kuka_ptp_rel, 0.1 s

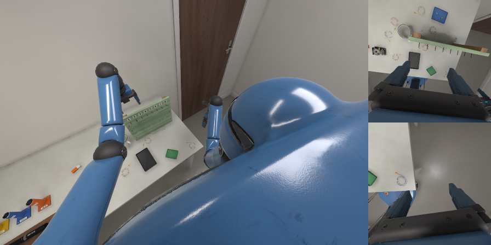R joints 46 9 103 2 -108 130, 374 -511 202, 8 -3 -100, 8 -100 4, 94. L joints -29 57 63 2 -114 -152, 635 -102 431, 7 -7 -100, -5 -100 7, 94. Torso joints 809. Base. Camera 86 -44 943, 44 -36 -82, -63 -78 0

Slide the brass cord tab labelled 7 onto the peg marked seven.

R: PTP_REL {A1 0.01, A2 0.02, A3 -0.05, A4 0.01, A5 0.02, A6 -0.01}
L: PTP_REL {A1 -0.01, A2 0.03, A3 -0.07, A4 -0.01, A5 0.04, A6 0.01}
SET_base({forward 5.9, left -3.1, turn_left -3.15})
